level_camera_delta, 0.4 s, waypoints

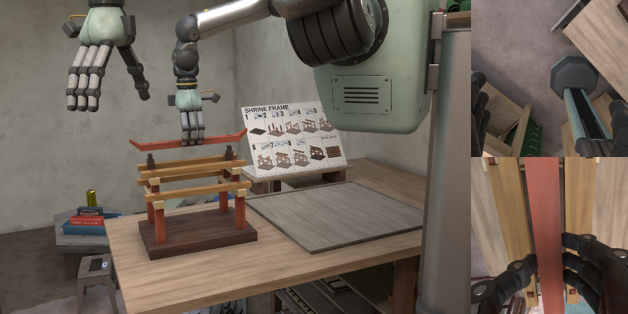R -141 253 1248, 0 100 -3, 35 -3 -94, 21, tips 0 -19 145, 23 19 147, 0 19 147, -23 19 147. L -210 74 756, 0 100 0, 48 0 88, 126, tips 0 76 145, 23 -74 147, 0 -74 147, -23 -74 147. Base. Camera 559, -1 24 97, 100 3 0

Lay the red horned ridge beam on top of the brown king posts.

R499510502500501500485t500515494i500490497m500491497r500491497 L500500500500500500500 B500500500
